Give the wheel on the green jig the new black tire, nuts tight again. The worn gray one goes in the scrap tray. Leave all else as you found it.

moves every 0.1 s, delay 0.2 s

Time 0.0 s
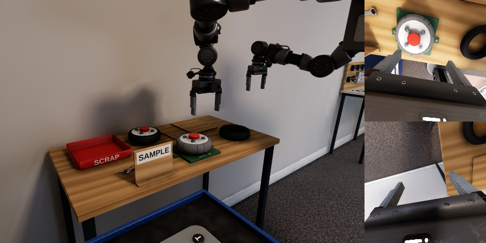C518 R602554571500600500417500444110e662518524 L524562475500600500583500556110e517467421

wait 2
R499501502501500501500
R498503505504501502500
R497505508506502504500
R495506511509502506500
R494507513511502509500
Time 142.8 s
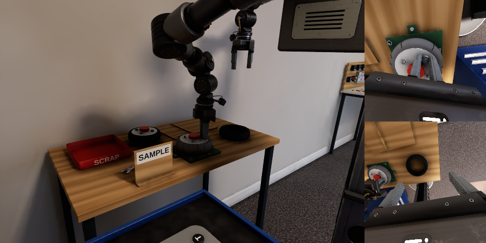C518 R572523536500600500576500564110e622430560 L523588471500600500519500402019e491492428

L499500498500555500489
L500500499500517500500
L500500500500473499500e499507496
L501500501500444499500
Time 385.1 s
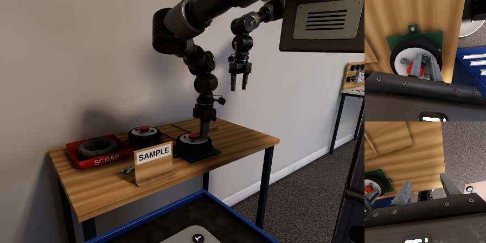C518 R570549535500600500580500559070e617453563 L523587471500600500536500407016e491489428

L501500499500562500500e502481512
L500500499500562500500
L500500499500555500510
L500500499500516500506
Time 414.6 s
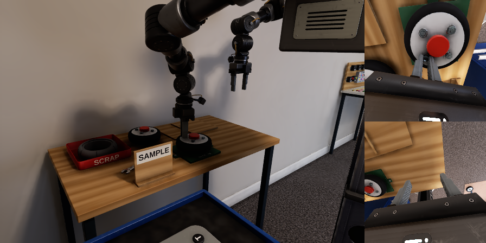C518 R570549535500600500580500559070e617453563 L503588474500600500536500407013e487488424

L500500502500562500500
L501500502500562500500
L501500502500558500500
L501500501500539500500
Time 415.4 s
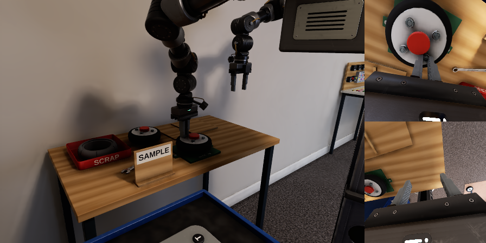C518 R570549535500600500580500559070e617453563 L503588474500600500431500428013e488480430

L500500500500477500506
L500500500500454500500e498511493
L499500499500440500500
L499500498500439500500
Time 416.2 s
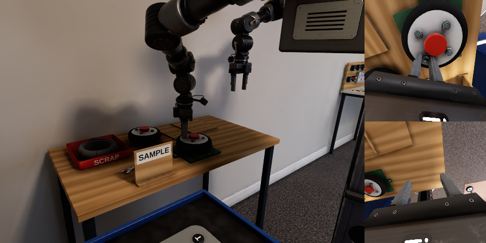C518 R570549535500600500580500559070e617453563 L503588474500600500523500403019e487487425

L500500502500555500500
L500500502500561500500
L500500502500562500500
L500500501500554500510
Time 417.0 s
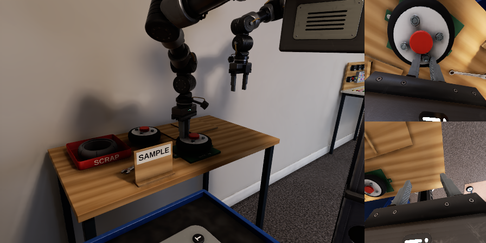C518 R570549535500600500580500559070e617453563 L503588475500600500446500416022e488481429

L500500498500438500500
L500500498500446500491
L500500499500483500500
L500500501500526500500
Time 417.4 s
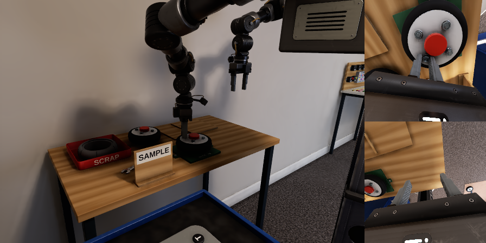C518 R570549535500600500580500559070e617453563 L503588474501600500512500401019e487486425

L500500502500555501500e502482511
L500500502500561501500
L501500502500563500500
L501500501500554500510
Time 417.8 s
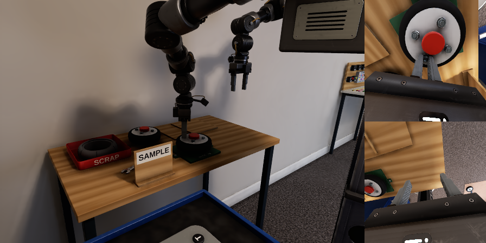C518 R570549535500600500580500559070e617453563 L503588474500600500490500401013e487486425

L500500501501516500506
L499500499500473500500
L499500498500445500500
L499500498500438500500e497514489
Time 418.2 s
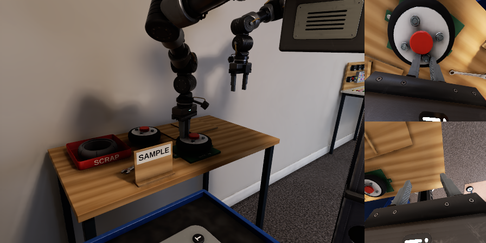C518 R570549535500600500580500559070e617453563 L503588475500600500445500416021e488481429

L500500498500439500500
L500500499500446500491
L500500500500484500500
L500500501500527500500
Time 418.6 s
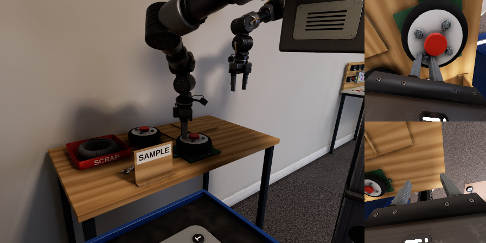C518 R570549535500600500580500559070e617453563 L503588474500600500522500403014e487486425

L500500502500555500500
L501500502500561500500e502482512
L501500502500562500500
L501500501501555500510
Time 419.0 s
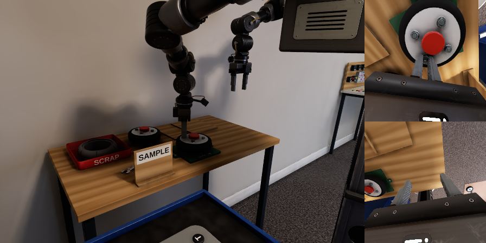C518 R570549535500600500580500559070e617453563 L503588474500600500490500401013e487486425

L500500500501516500506
L500500500500473500500
L499500499500445500500
L499500498500439500500e498515490
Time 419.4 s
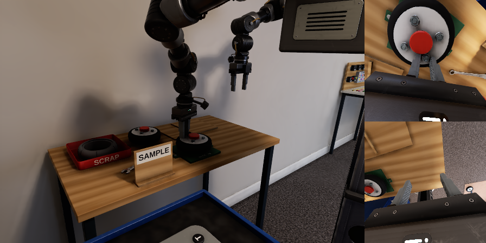C518 R570549535500600500580500559070e617453563 L503588475500600500446500416022e488480429

L499500498500438500500
L501500498500446500491
L500500500500484500500
L501500502500527500500
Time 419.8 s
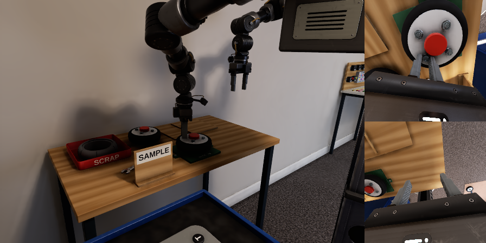C518 R570549535500600500580500559070e617453563 L503588474500600500523500403014e487486425

L500500502500555500500
L501500502500561500500e501480510
L501500502500562500500
L501500501500557500500
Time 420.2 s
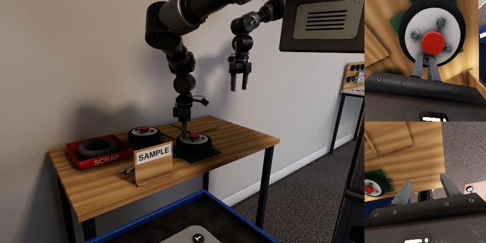C518 R570549535500600500580500559070e617453563 L503588474500600500489500401013e487486425

L500500501500539500500
hold
hold
hold
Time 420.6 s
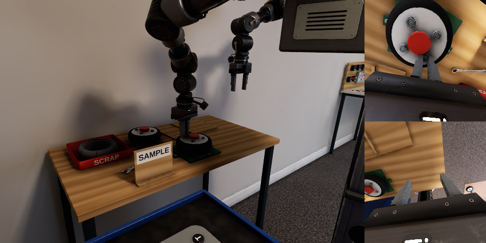C518 R570549535500600500580500559070e617453563 L503588475500600499431500427013e488480429

L500500500500477500506
L500500499500454500500
L500500499500439500500
L499500498500438500500e497515489
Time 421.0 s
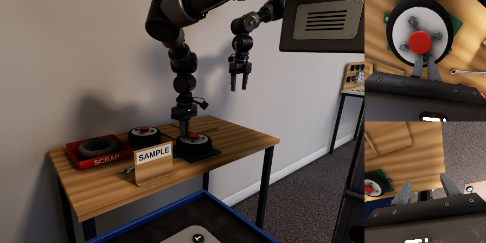C518 R570549535500600500580500559070e617453563 L503588475500600499444500417015e488480429

L500500498500438500500
L500500498500447500491
L500500499500484500500
L500500501500527500500
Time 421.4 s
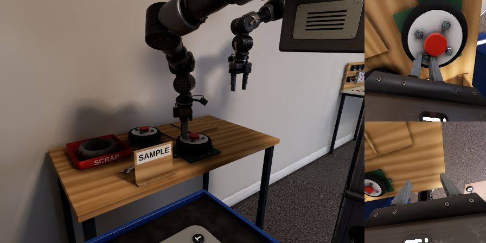C518 R570549535500600500580500559070e617453563 L503588474501600500522500403019e487486425

L500499502500555500500
L500499502500562500500e502481512
L500499502501562500500
L501499501501554500510
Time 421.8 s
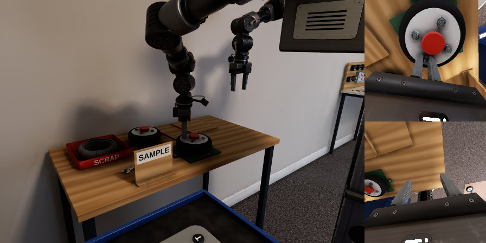C518 R570549535500600500580500559070e617453563 L503588474501600499489500401013e487486425

L500499501501516500506
L500499500500474500500
L499499499500445500500
L500499499500438500500e498515491
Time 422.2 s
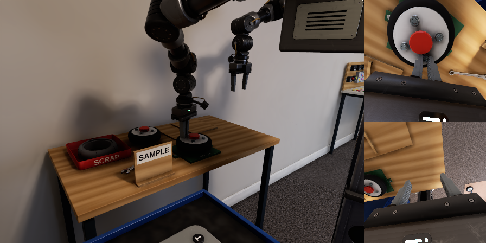C518 R570549535500600500580500559070e617453563 L503588474501600500445500416013e488481428

L500499499500437501500
L500500499500445500493
L500501499500484500500
L500501501500527500500
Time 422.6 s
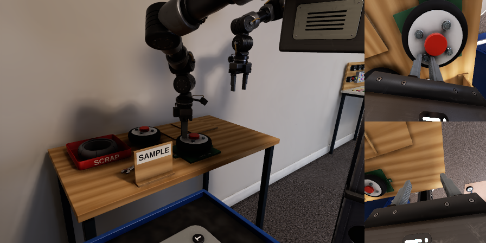C518 R570549535500600500580500559070e617453563 L503587474500600500522500403014e487486425

L500501502500555500500
L500500502500562500500e502481512
L501500502500562500500
L501500501500554500510
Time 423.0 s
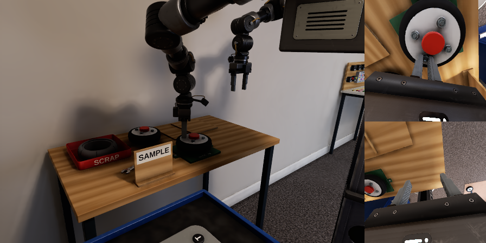C518 R570549535500600500580500559070e617453563 L503588474500600500489500401013e487486425

L500500501500516500506
L499500499500473500500
L499500498500445500500
L499500498500439500500
